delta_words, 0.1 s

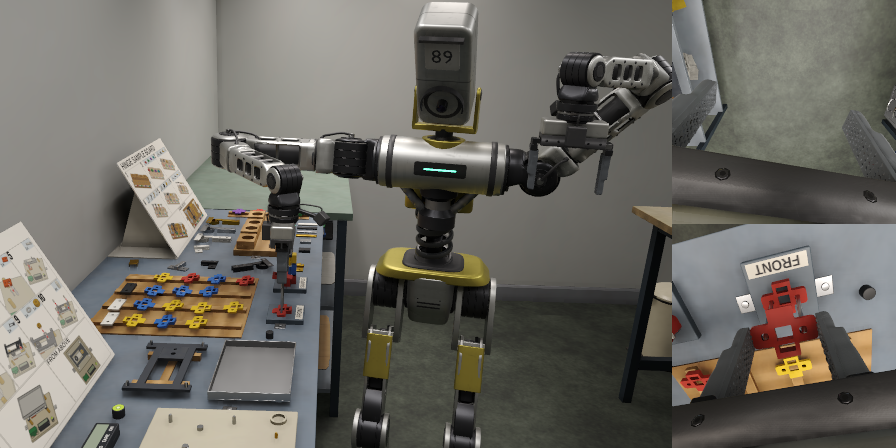R -97 492 1233, 0 100 0, 1 0 -100, 54. L 437 243 1101, 0 100 0, 98 0 -21, 110. Base. Camera 595, 1 29 96, 100 -4 0

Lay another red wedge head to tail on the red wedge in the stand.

R down 19 tipaway 0 close 10
